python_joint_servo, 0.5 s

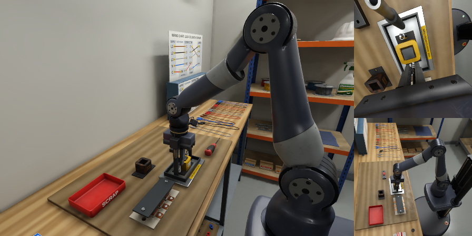R joints 12 27 99 0 54 -100, 446 -80 77, 0 0 -100, -100 4 0, 12. Torso joints 480. Base. Camera 194 477 489, 39 -85 -36, -91 -42 -1
arm.servo_j([0.206, 0.472, 1.728, 0.002, 0.939, -1.739])
arm.gripper.move(0.012)
torso.move(0.480)
base.move(0.000, 0.000, 0.000)

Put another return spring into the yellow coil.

arm.servo_j([0.207, 0.474, 1.730, 0.002, 0.935, -1.740])
arm.gripper.move(0.025)
